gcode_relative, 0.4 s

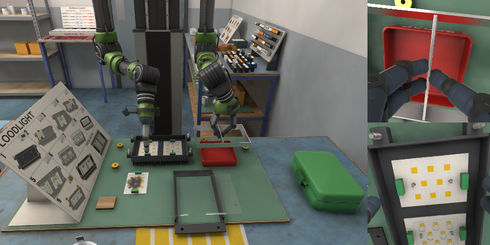R 439 -25 846, -1 -1 -100, -100 -1 1, 108, tips 0 -61 144, 12 64 146, -12 64 146. L 429 252 862, 0 -10 -100, 0 100 -10, 0, tips 0 8 145, 12 -7 146, -12 -7 146. Base. Camera 1183 70 1347, -87 4 -50, 5 100 1

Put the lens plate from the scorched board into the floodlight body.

T1 G91 G1 X8.1 Y-2.0 Z4.6 A0.1 B-0.4 C-14.0 S84.2
T1 M100 (thumb) 0.0 16.5 1.8
T1 M100 (index) 0.0 -12.8 0.1
T1 M100 (middle) 0.0 -11.8 0.3
T2 G91 G1 X0.0 Y0.0 Z0.0 A0.0 B0.0 C0.0 S0.2
